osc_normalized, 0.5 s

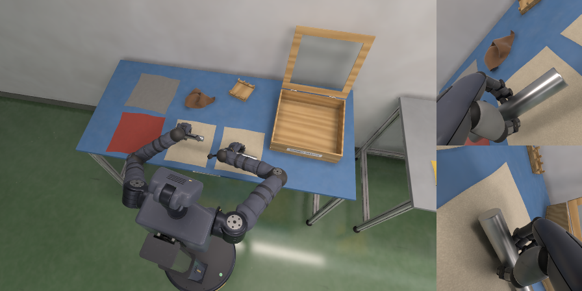R 554 -107 868, 9 -44 -89, 98 20 0, 22, tips 15 26 125, 21 62 126, 4 64 126, -12 63 122, -28 64 109. L 522 198 979, -1 12 -99, -99 -11 0, 24, tips 14 -30 124, 24 -68 125, 6 -70 125, -10 -43 56, -22 -42 51. Base. Camera -147 -277 2341, 43 18 -88, 33 -94 -4

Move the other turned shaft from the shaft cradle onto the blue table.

[0.000, 0.000, 0.000, 0.000, 0.000, 0.000, 0.72, 0.001, -0.034, -0.002, -0.004, 0.055, -0.006, -0.001, 0.044, -0.005, 0.006, 0.027, 0.000, 0.001, 0.031, 0.002, 0.000, 0.000, 0.000, 0.000, 0.000, 0.000, 0.79, 0.000, 0.000, 0.000, 0.000, 0.000, 0.000, 0.000, 0.000, 0.000, 0.000, 0.000, 0.000, 0.000, 0.000, 0.000, 0.000, 0.000, 0.000]
